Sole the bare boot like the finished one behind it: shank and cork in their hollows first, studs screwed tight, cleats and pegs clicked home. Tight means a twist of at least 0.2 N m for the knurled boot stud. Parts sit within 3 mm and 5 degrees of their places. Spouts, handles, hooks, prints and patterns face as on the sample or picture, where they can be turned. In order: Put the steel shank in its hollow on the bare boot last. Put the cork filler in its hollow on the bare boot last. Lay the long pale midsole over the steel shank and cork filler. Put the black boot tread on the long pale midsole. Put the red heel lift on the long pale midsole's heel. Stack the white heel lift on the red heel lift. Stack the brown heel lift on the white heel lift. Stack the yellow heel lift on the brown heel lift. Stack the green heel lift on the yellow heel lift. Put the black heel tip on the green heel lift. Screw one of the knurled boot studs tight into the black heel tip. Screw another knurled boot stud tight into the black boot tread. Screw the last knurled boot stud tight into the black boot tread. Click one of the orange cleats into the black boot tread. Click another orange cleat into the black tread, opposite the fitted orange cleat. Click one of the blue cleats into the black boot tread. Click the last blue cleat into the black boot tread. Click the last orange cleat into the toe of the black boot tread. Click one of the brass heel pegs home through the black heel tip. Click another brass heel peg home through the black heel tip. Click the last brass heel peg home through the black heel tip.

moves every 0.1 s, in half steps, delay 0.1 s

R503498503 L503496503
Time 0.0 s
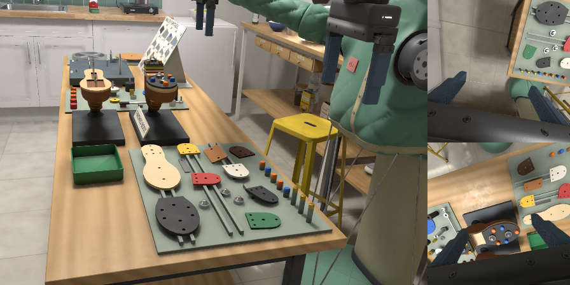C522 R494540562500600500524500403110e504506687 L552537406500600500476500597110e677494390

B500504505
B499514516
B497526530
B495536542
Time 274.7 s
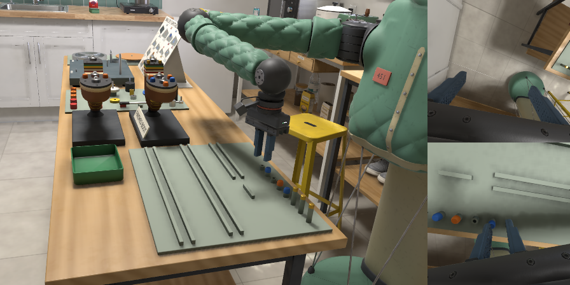C522 R539610498499600500437500578025e488542612 L601537365500600500456500590110e726495376

hold
hold
R500498503
hold
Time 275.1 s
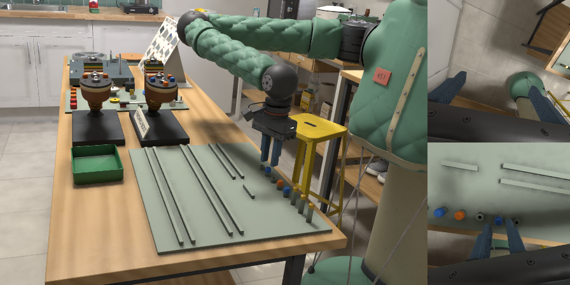C522 R543612497500600500437500578025e487544610 L601537366500600500456500590110e726495376

hold
R500504500e500500492
R500510500
R500516503
R500520503
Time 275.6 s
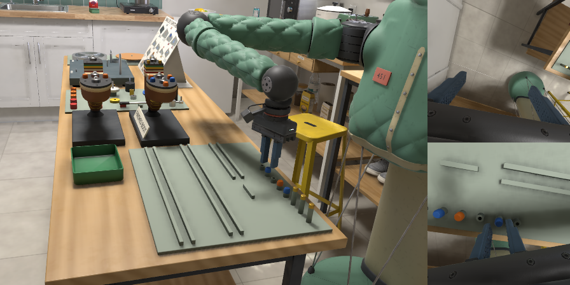C522 R542614497500600500437500578025e487544609 L601537365500600500456500590110e726495376

R500518503
R501512501
R501504501
hold
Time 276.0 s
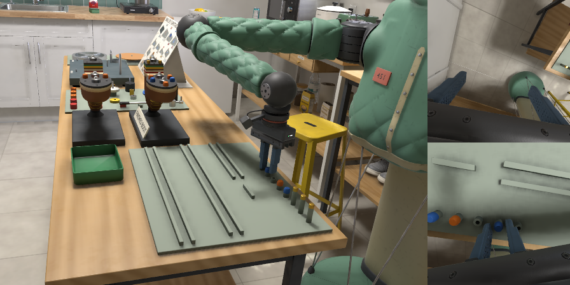C522 R542617497500600500437500578025e487546609 L601537366500600500456500590110e726495376

R500498503500500500483
hold
hold
hold
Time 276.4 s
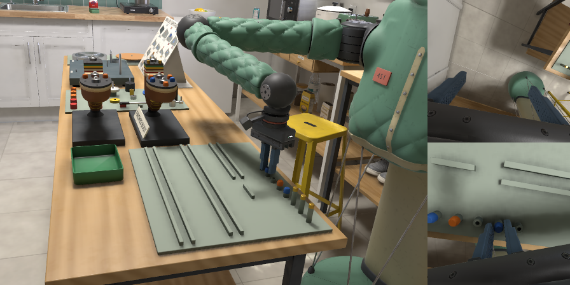C522 R542618497500600500437500578015e487546609 L601537366500600500456500590110e726495376

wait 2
R501486501
R500472503500498500500
R489450509500496500500
R471436517500494500500
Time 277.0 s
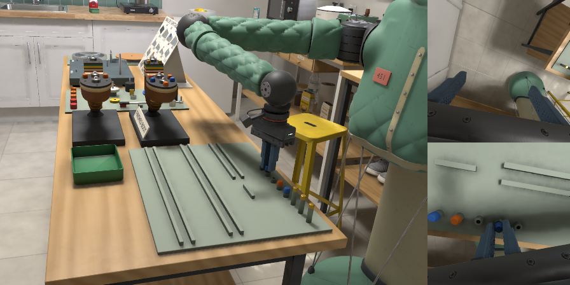C522 R542614497500600500436500577015e487543610 L601537365500600500456500590110e726495376

R444432527500492500500
R419430537500488500500e509462566
R407434544500488500500e512466575
R402436546500488500500e514474576
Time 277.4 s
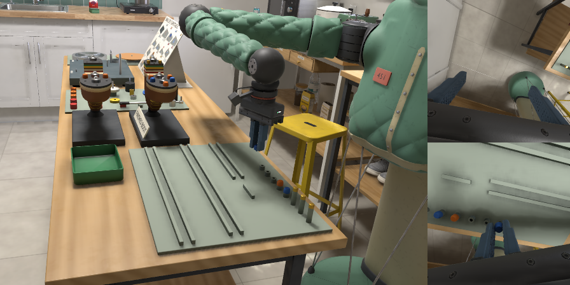C522 R529600503500600500431500573015e489535624 L601537366500600500456500590110e726495376

R398438547500488500500e516478567
R401440544500488500500
R401438544501488501500
R402440546501488501500
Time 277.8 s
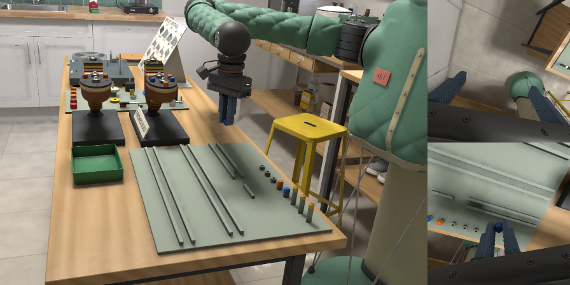C522 R510589511500600500426501567015e492532636 L601537366500600500456500590110e726495376

R400438549499488501500
R401438547499488501500
R401440547500488500500e511484524
R400444546501490501500e509482520
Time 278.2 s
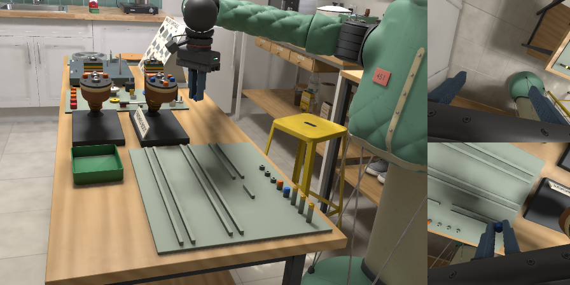C522 R487575522500600499420501559015e497528649 L601537366500600500456500590110e726495376

R397452546501490501500e506490514
R394462549500488500500e505496510
R391474552500488500500
R390484553500488503500
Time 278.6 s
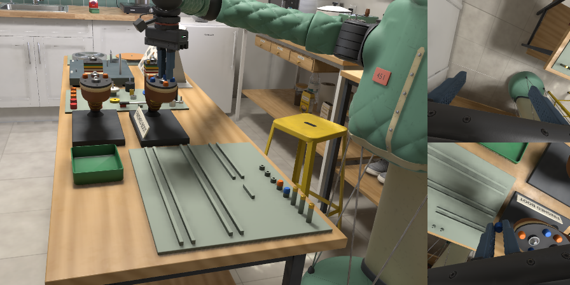C522 R467567530501600500416501554015e498526652 L601537365500600500456500590110e726495376

R387492553500488503500
R388498552499488501500
R398510547499488501500
R412522541500490503500
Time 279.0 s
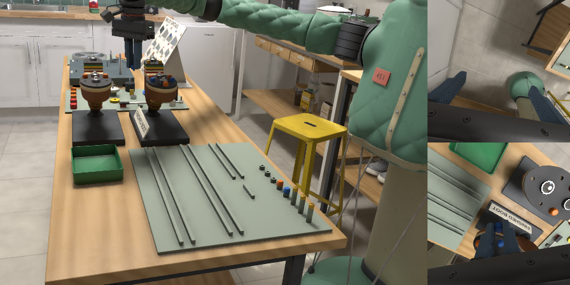C522 R441565542501600499411501545015e499528654 L601537366500600500456500590110e727495376

R432530532501494501500e492512485
R447530524501496501500e491508480
R465522517
R481514512
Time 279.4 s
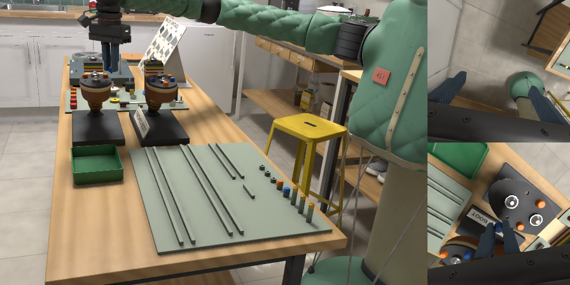C522 R428570548501600500409500541015e498529653 L600537366500600500456500590110e727495376

R492504506499500501500
hold
hold
R501506501
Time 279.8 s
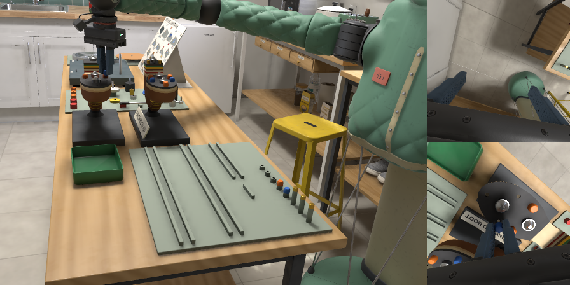C522 R425572549500600500409500541015e498530653 L601537366500600500456500590110e727496376

R501514501
R502518504
R502514504
R502512504
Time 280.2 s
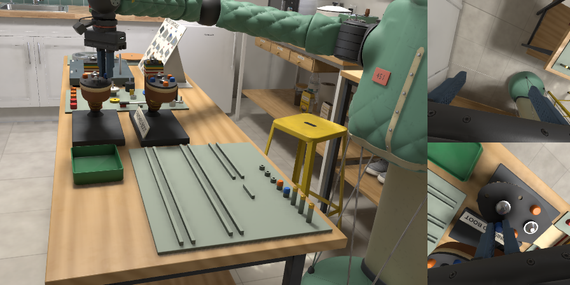C522 R425575549500600500409500540015e498531653 L601537366500600500456500590110e727495376

R501510501
R501506501
hold
R500506503
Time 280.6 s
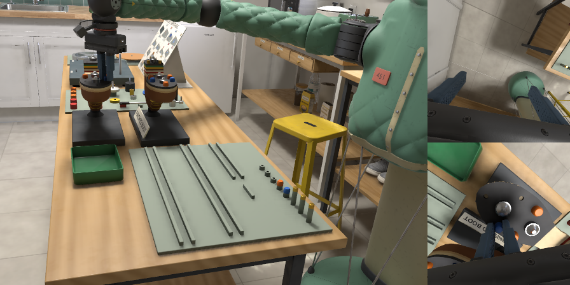C522 R425577549500600500409500541015e498532653 L601537366500600500456500590110e727495376

hold
R500506503500500500510
R500506503500500500507
hold
hold
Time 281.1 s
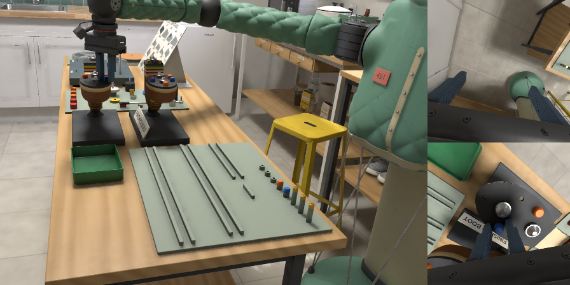C522 R425578549500600500409500540021e498532653 L601537366500600500456500590110e726495376

hold
R503490503
R503480503
R502476504
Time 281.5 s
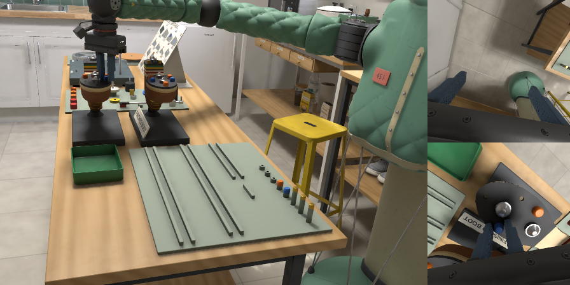C522 R425577549500600500409500540022e498532653 L600537366500600500456500590110e727495376

R502478504
hold
R501492501
hold
